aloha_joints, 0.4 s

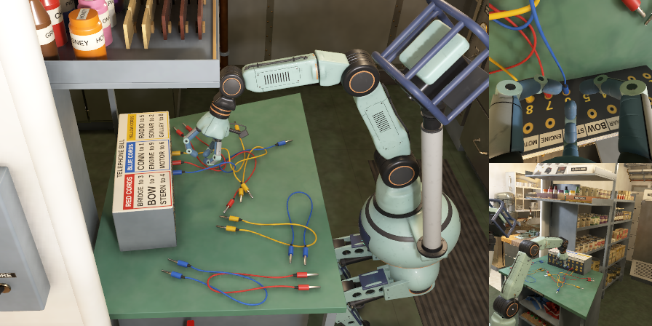R joints -2 8 77 12 60 -63, 591 69 91, 35 20 -91, 43 83 35, 28, tips 0 -22 133, 19 11 132, -19 11 132. Torso joints 47. Base. Camera 521 1277 1112, -4 -76 -65, -100 3 2
[-0.042, 0.141, 1.352, 0.208, 1.043, -1.091, 0.20, 0.000, -0.022, 0.133, 0.019, 0.011, 0.132, -0.019, 0.011, 0.132, 0.047, 0.000, 0.000, 0.000]

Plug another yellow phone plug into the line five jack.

[-0.017, 0.202, 1.267, 0.294, 1.310, -1.730, 0.20, 0.000, -0.022, 0.133, 0.019, 0.011, 0.132, -0.019, 0.011, 0.132, 0.047, 0.000, 0.000, 0.000]
